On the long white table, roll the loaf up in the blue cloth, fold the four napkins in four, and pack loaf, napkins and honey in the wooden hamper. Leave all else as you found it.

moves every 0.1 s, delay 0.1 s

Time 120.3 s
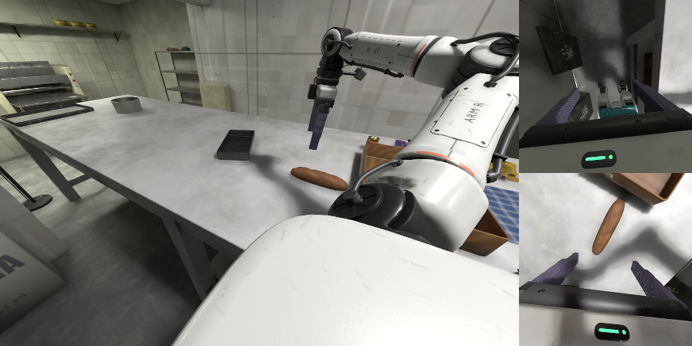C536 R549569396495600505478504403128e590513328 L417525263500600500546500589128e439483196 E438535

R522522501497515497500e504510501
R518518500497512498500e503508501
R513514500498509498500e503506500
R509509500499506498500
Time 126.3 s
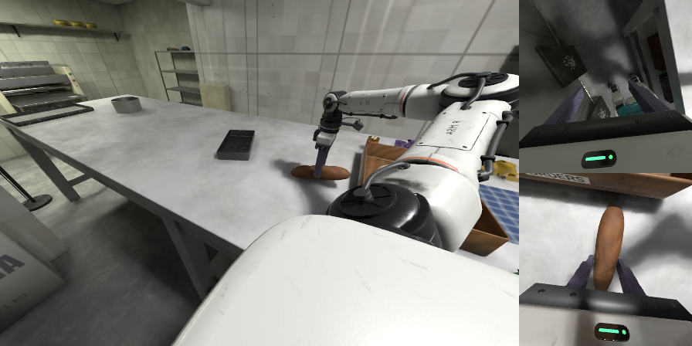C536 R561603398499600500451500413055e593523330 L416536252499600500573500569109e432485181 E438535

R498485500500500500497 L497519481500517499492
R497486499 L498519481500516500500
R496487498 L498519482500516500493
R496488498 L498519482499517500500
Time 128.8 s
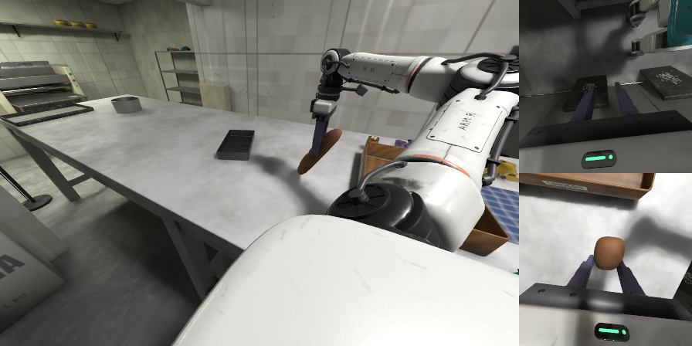C536 R554578394500600500451500413054e592518330 L411576214500600500589500454045e420513140 E438535

hold
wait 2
R486496490500494500500
R472493481500488500500
R467491478500486499500
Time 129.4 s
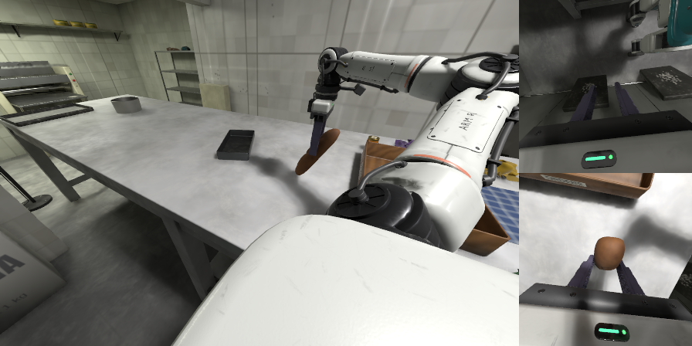C536 R549577391500600500457500410053e592518329 L411576214500600500589500454045e420513139 E438535

R466491478500485500500
R466492478500485501500
R467492478499486501500e495507510
R467492478499486500500e492507513
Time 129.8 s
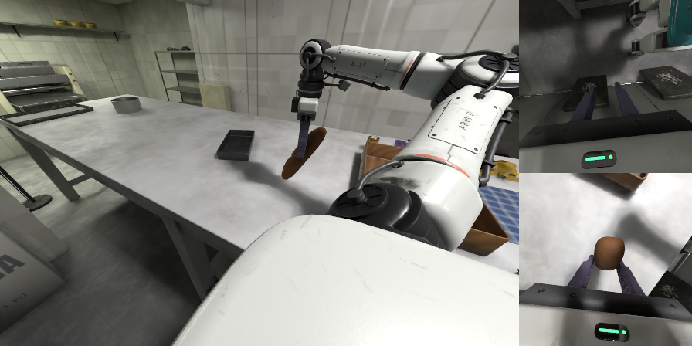C536 R535573381500600501478501402053e590517331 L411576214500600500589500454045e420513140 E438535

R467492479500485500500e489498510
R467492479500485500500e488492508
R466491478499485501500e486489508
R466492478499486501500e484488508
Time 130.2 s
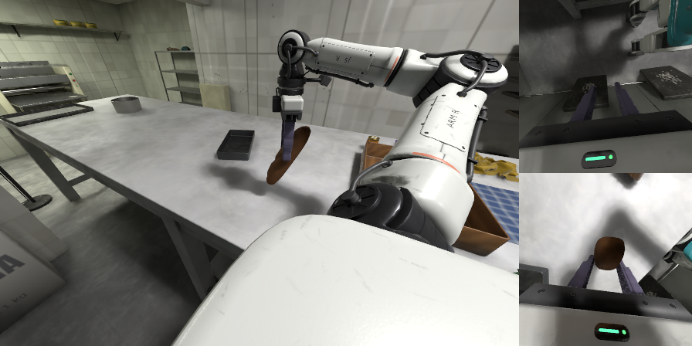C536 R520570372501600501501501400053e586517336 L411576214500600500589500454045e420513140 E438535

R467493478500486501500e483493510
R469494476500487501500
R471496473500488501500
R472498471500489500500
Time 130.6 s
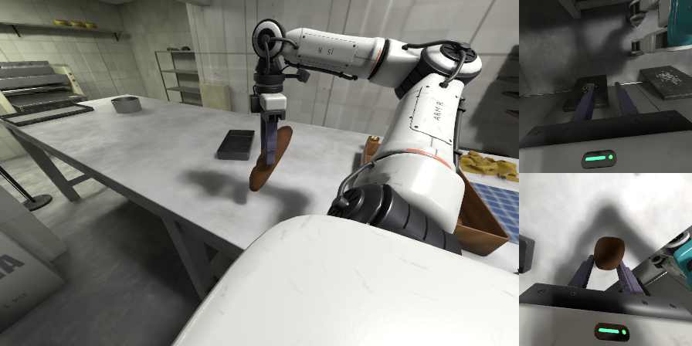C536 R506567361500600501521501402053e578514340 L411576214500600500589500454045e420513140 E438535

R471499471499489500500
R471498471499489501500
R472498471499489501500
R472498471500490501500
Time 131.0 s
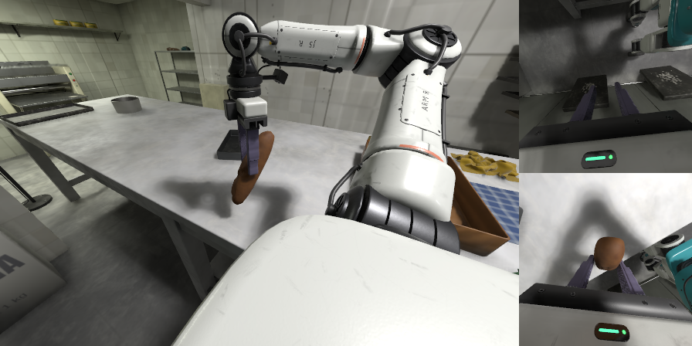C536 R494567348501600501538500407053e570508342 L411576214500600500589500454045e420513140 E438535

R471498471500489501500
R471497471500489501500e474482498
R472498471499489501500e472483497
R472498471499489501500
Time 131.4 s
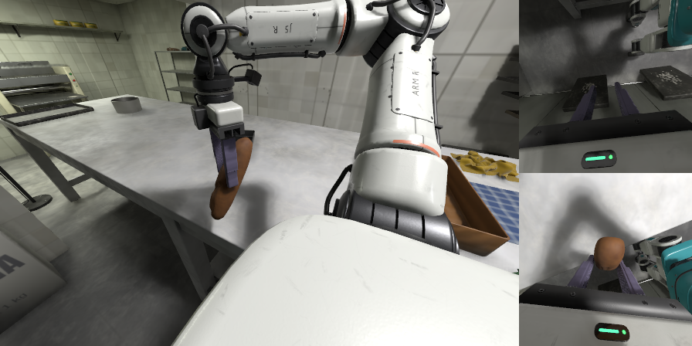C536 R482566335501600501553500415053e558499341 L411576214500600500589500454045e420513140 E438535

R471498471499489501500
R471498471500490501500e468486494
R471498472500490501500e467494499
R471498472500489501500e465500503
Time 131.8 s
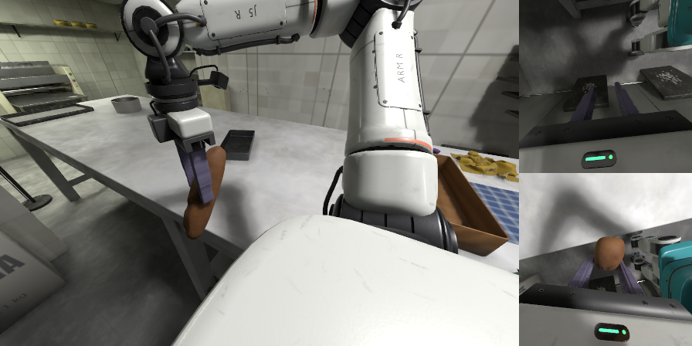C536 R470566322501600501566500425053e544491338 L411576214500600500589500454045e420513140 E438535

R471498472499489501500e464503503
R471497472499489501500e463504502
R471498471500489500500e462506501
R472498471500490500500e461508499
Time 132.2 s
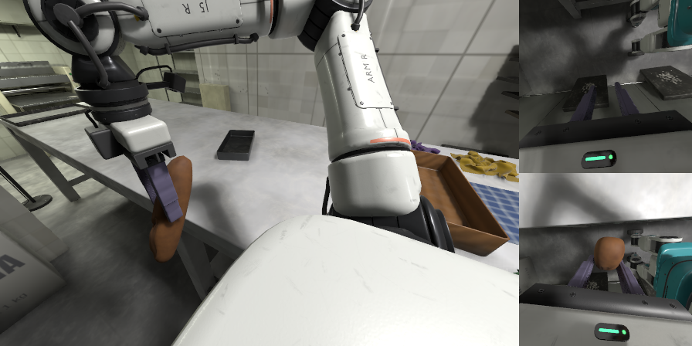C536 R458566309500600500578500438053e528492339 L411576214500600500589500454045e420513140 E438535

R473498472500490501500e462512499
R478499478500491501500e466520505
R484500484500493500500e466535513
R488499490499496501500e466548518
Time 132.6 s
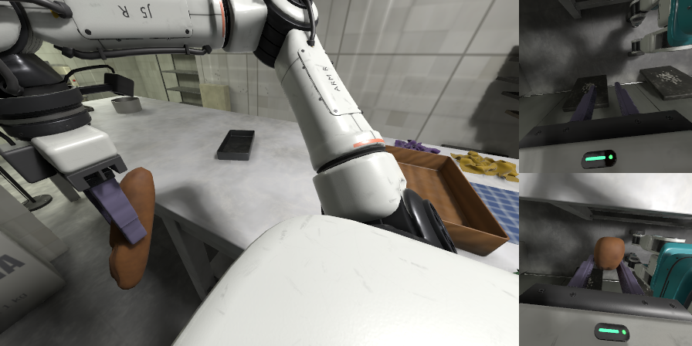C536 R447565298500600501586501449053e511497339 L411576214500600500589500454045e420513140 E438535

R492498496e479535512
Re494513504
hold
R501499499500500500500
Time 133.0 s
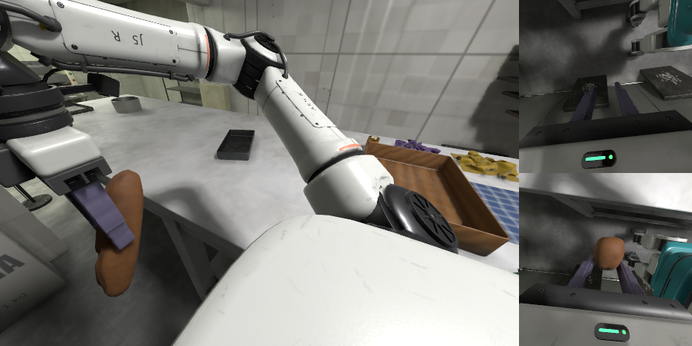C536 R445565296499600500587501451053e502511344 L411576214500600500589500454045e420513140 E438535

hold
hold
E507501
E529505
E560510
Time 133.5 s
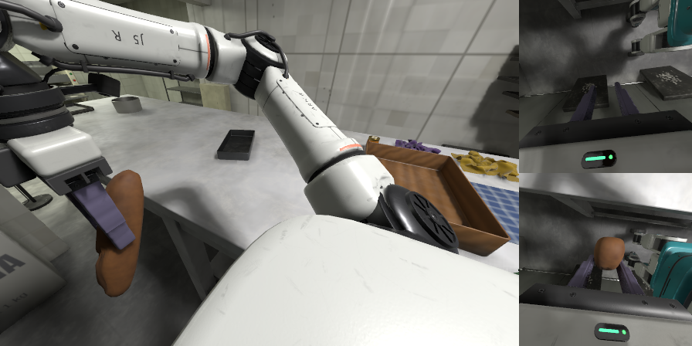C536 R445565297499600500587501451053e503511344 L411576215500600500589500454045e420513140 E438535

E593515
E620520
E637522
E641523
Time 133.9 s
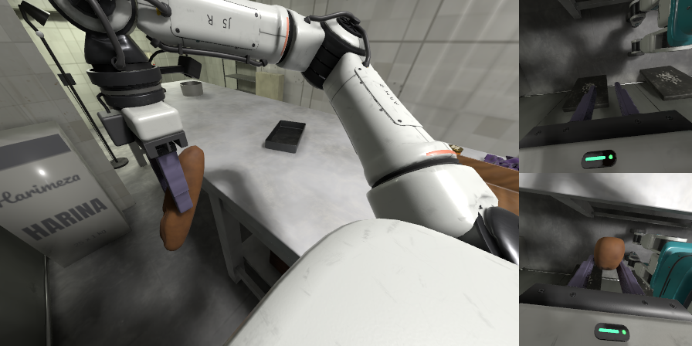C539 R471564313499600500565501424053e540510338 L411575247500600500568500427045e394512174 E458538

E632521
E610518
E578512
hold
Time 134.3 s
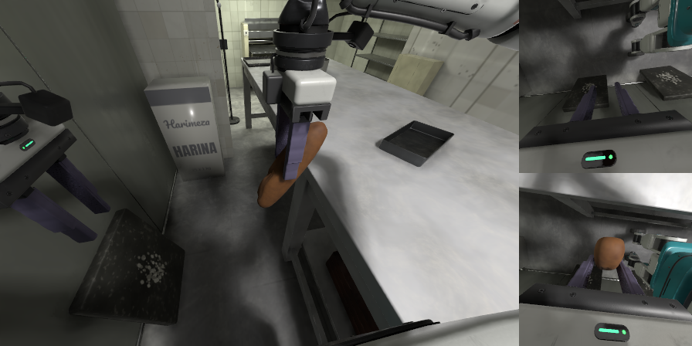C544 R521562318500600501513501401053e593508301 L435573297500600500516500401045e380510245 E491544

hold
hold
hold
hold
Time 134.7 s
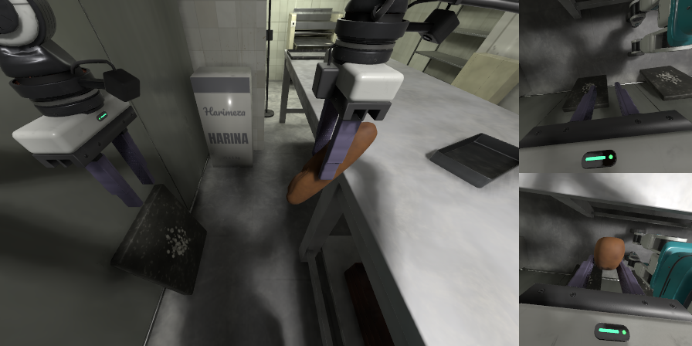C546 R533561315500600501498501400053e602508287 L445573306500600500502500400045e383509263 E500545

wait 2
B499500500
B495500500
B490500500
B484500500
B478500499
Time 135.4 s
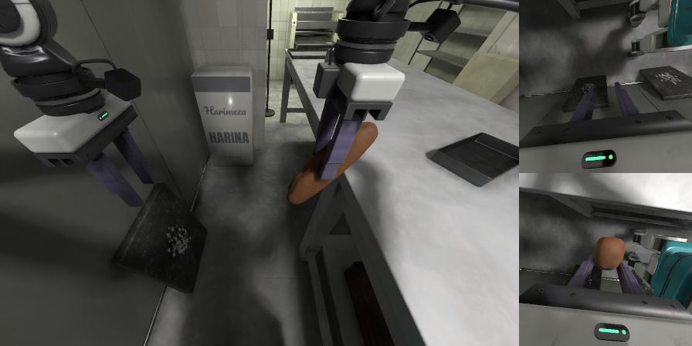C546 R533562315500600500498500400053e602508287 L445573306500600500502500400045e383509263 E500545

B472500499
B467500500
B462500500
B457500499
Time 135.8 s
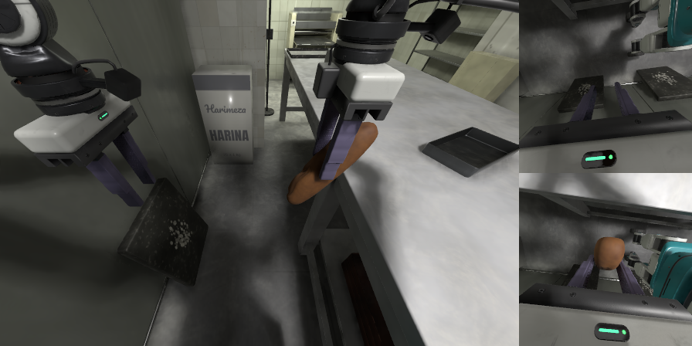C546 R533562315500600500498500400053e602508287 L445573306500600500502500400045e383509263 E500545

B452500499
B448500499
B444500499
B440500499
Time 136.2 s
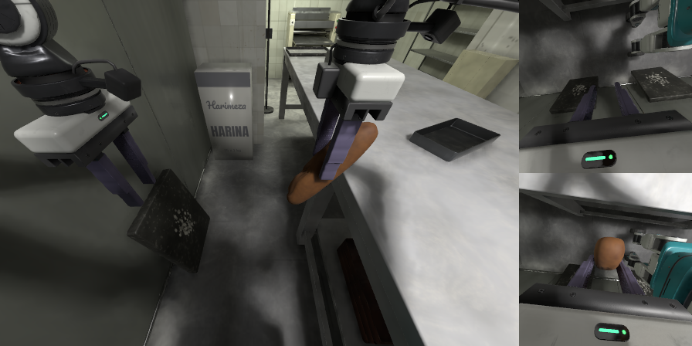C546 R533562315500600500498500400053e602508287 L445573306500600500502500400045e383509263 E500545

B437500499
B435500499
B432500499
B430500499
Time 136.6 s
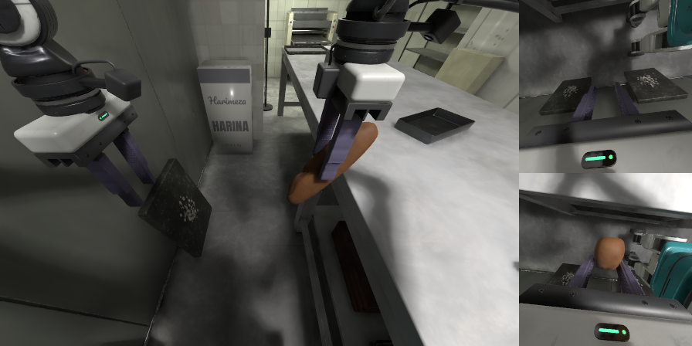C546 R533561315500600501498501400053e602508287 L445573306500600500502500400045e383509263 E500545

B429500499
B428500499
B428500498
B428501498
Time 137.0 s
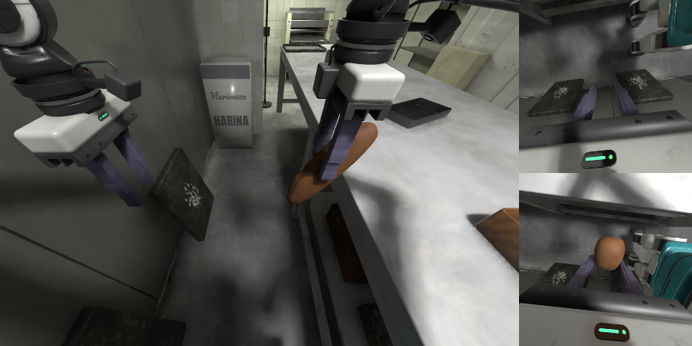C546 R533561315500600501498501400053e602508287 L445573306500600500502500400045e383509263 E500545

B428501499
B429500499
B431500499
B433500499
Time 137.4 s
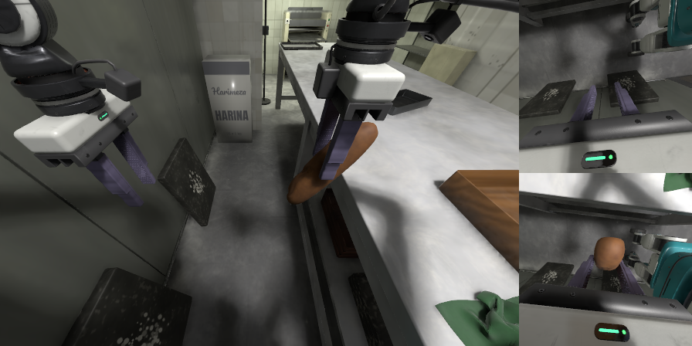C546 R533561315500600501498501400053e602508287 L445573306500600500502500400045e384509264 E500545

B435500499
B438500499
B441500499
B445500499
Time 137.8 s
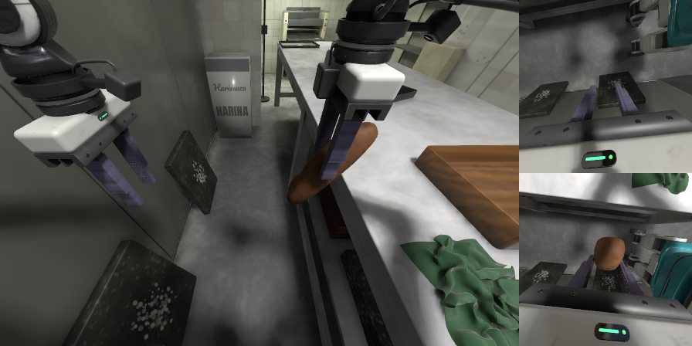C545 R533561315500600501498501400053e602508287 L445573306500600500502500400045e383509264 E500545

B449500499
B454500499
B458500499
B463500499
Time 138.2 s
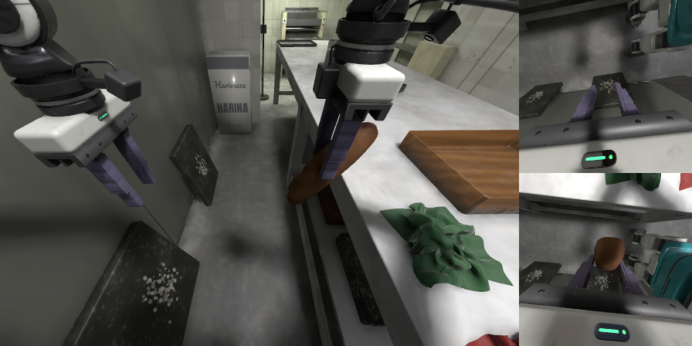C545 R533561315500600501498501400053e602508287 L445573306500600500502500400045e383509264 E500545

B468500500
B474500500
B480500500
B486500500
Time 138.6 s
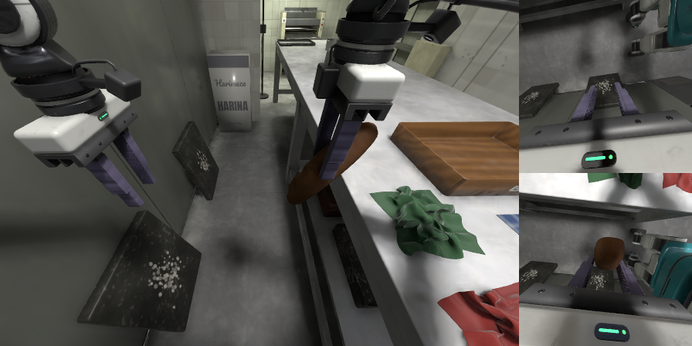C545 R533561315500600501498501400053e602508287 L445573306500600500502500400045e383510264 E500545

B491500500
R500500501500500500493
B497500503
B495500510
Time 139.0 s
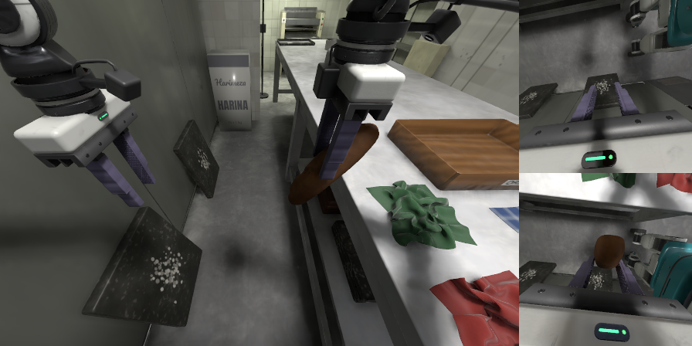C545 R533561315500600501498501400052e602508287 L445573306500600500502500400045e383509264 E500545

B491500518
B486500524
B482499530
B479499537
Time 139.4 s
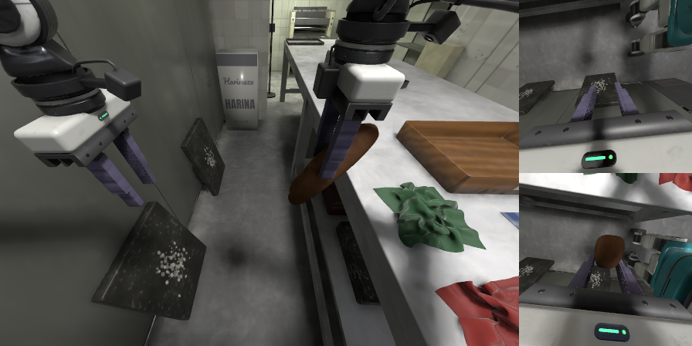C546 R533562315500600501498501400051e602508287 L445573306500600500502500400045e383509263 E500545

R500499500 L500500499 B476499543
L499500499 B473499549
R499499500500501500500 B470499554
B467498559
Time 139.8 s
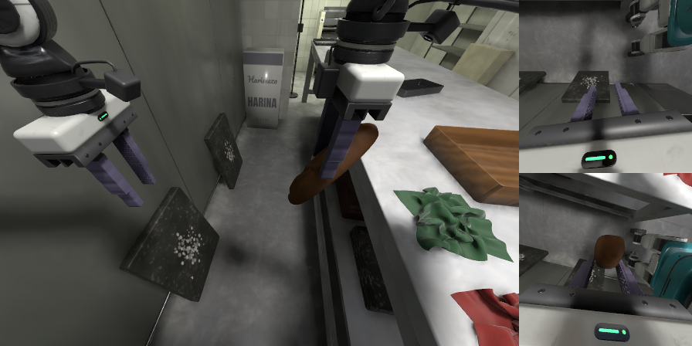C546 R533562315500600501498501400051e602508287 L445573306500600500502500400045e383510263 E500545

Re501504502 B464498563
R501499499e501492495 B462498568
Re501520510 L499500499 B460497572
R499498500e501508504 B459497575
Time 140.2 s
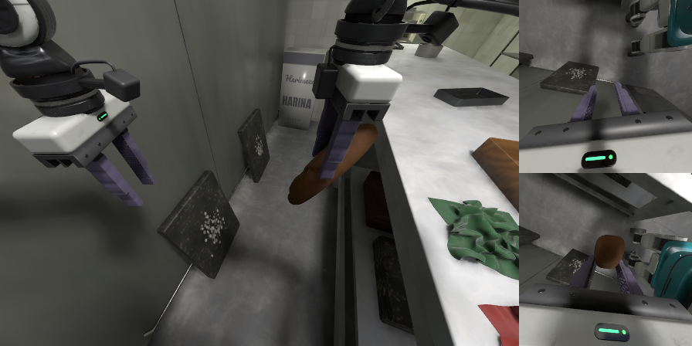C546 R533562315500600500497500400051e602507286 L445573306500600500502500400045e383510263 E500545

R501500501e501491495 B457497578
R501491501503500501500e501515507 B456497580
R500500497500499501500e501523511 B454496581
R501504500498500500500e500484491 B454496582
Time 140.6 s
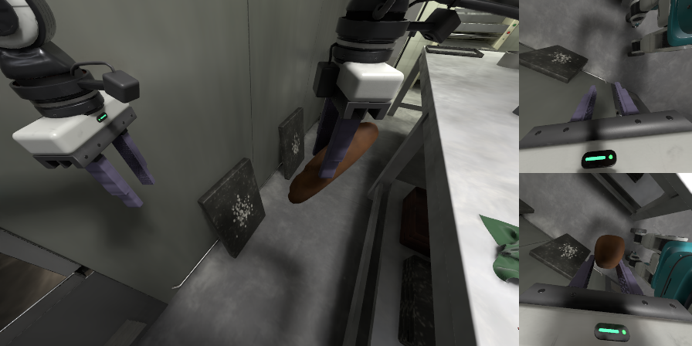C546 R533560316499600502497502400051e602513290 L445573306501600500502500400045e383510263 E500545

R502491503503501500500e499499500 B454496583
R500498498501500500500e501516507 B454497583
R500507498498500500500e501485491 B454497583
R502492503502501500500e500500500 B455497581
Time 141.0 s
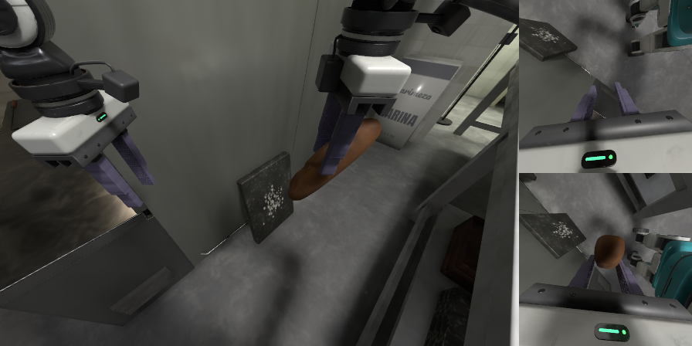C546 R533561315499600502497502400051e602514290 L445573306501600500502500400045e383510263 E500545

R500498498501499501500e501517508 B456496580
R500508498498500500500e501486492 B457497577
R502497502501501500500e500500500 B459497574
R500497499500500500500e501515507 B461497571
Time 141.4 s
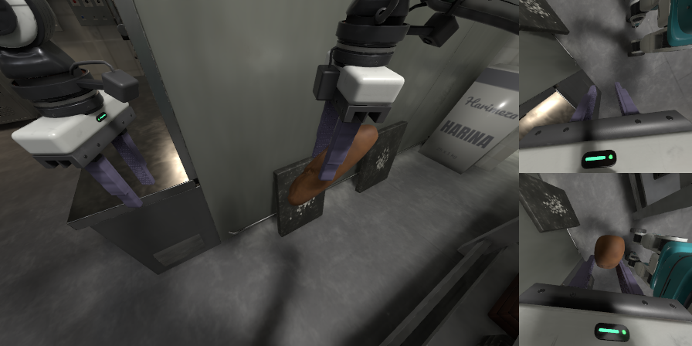C546 R533562315500600500497500400051e602510288 L445573306500600500502500400045e383510263 E500545

R501505499498500500500 B463498568
B465498563
Re501475487 B467498558
Re501497498 B470499553
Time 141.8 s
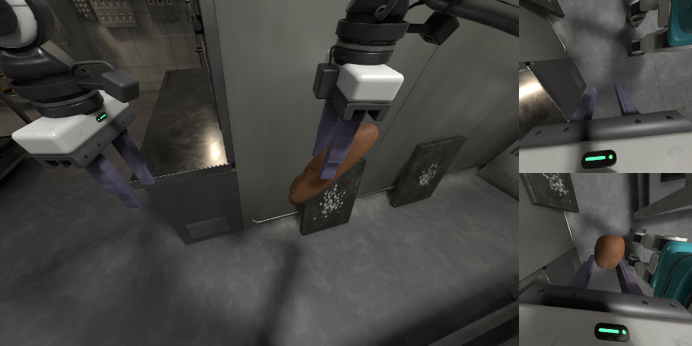C546 R533562315500600500497500400051e602514290 L445573306500600500502500400045e383510263 E500545

B474499548
L501500502 B477499542
B480499536
Re500495498 L501500499 B483500530
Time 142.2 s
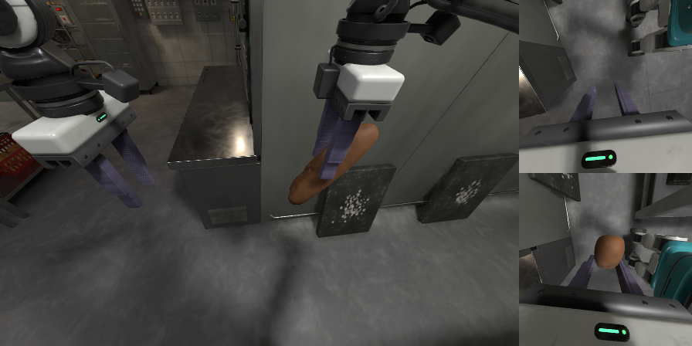C546 R533562315499600501497501400051e602513290 L445573306500600500502500400045e383510263 E500545

B487500523
Re501493496 B491500516
R501500500e500482490 L501500502 B495500510
B497500504
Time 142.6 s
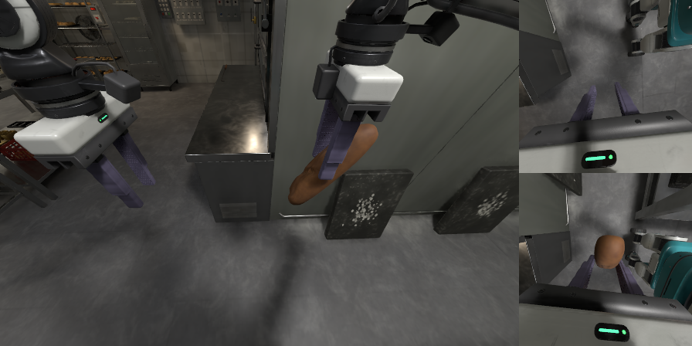C545 R533562315500600501497501400051e602512289 L445573306500600500502500400045e383510263 E500545

B493500500
R500500500 B484500500
B473500500
L500499497 B463500501
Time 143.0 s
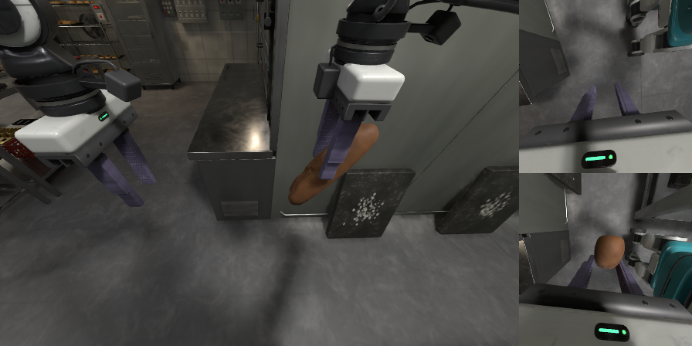C546 R533562315499600500497500400051e602508286 L445573306500600500502500400045e383509263 E500545

B455500501
B448500501
B442500501
B437500501
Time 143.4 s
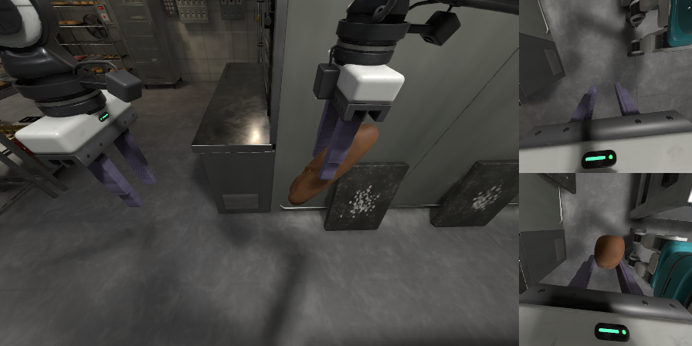C546 R533562315499600500497500400051e602508287 L445573306500600500502500400045e383510263 E500545

B435500501
B434500501
B434500501
B435500501
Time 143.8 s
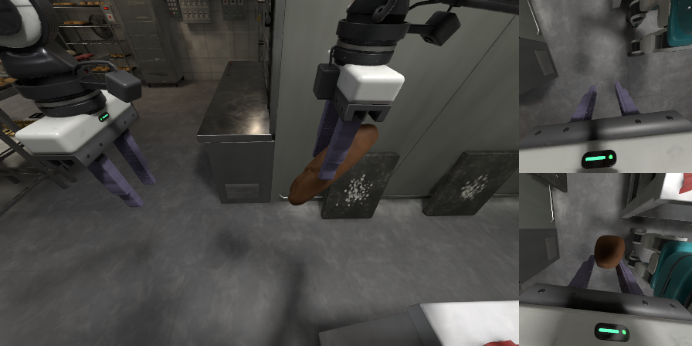C546 R533562315499600501497501400051e602508287 L445573306500600500502500400045e383510264 E500545

B439500501
B445500501
B451500501
B459500501
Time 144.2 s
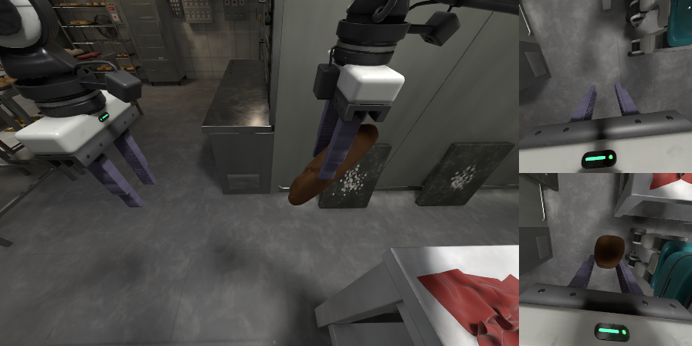C545 R533562315499600501497501400051e602508287 L445573306500600501502501400045e383510264 E500545

B467500501
B477500500
B487500500
B496500499
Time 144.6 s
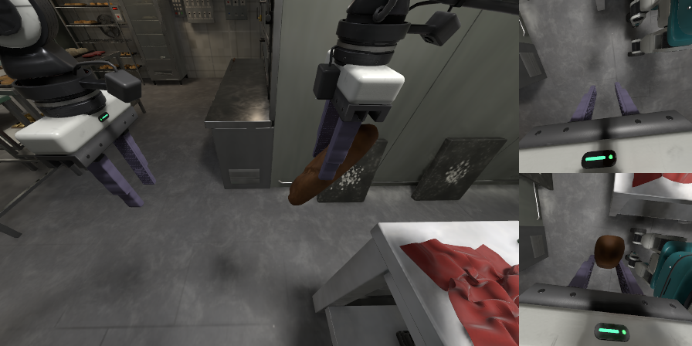C545 R533562315499600501497501400051e602508287 L445573307500600501502501400045e383510264 E500545

B500500495
B501500489
B500500482
B499500475
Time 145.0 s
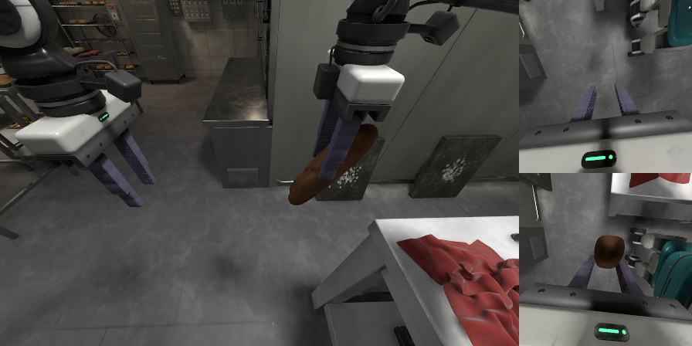C546 R533562315499600501497501400051e602508287 L445573306500600500502500400045e383510263 E500545

Re500509505 B499500468
R501499500 L501500500 B500500462
Re500499499 B500500456
B500500451
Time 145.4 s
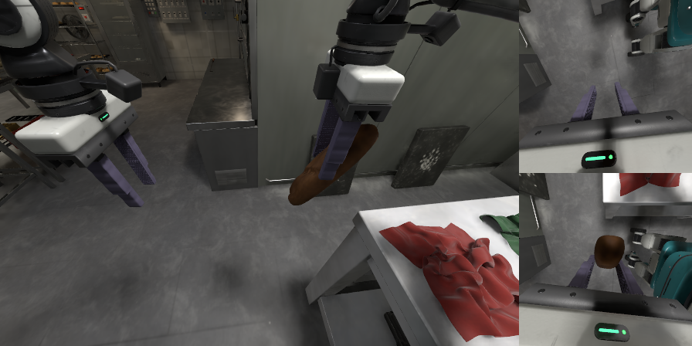C546 R533562315499600501497501400051e602510288 L445573306500600500502500400045e384510264 E500545

B500500446
Re500496498 B500500441
B500500436
B500500431
